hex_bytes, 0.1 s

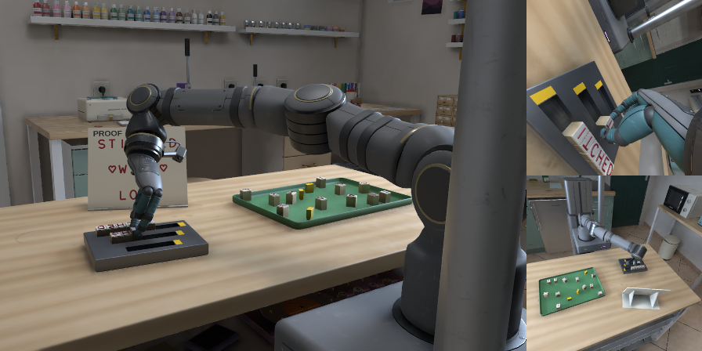R -200 267 787, -31 94 -15, 43 0 -90, 11, tips 13 24 104, 13 56 105, 5 37 52. Base. Camera 307, 0 22 97, 100 -1 0

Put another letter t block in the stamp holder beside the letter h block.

8017E977483481D870CFA7FF7EB80080080080080080080E800800800
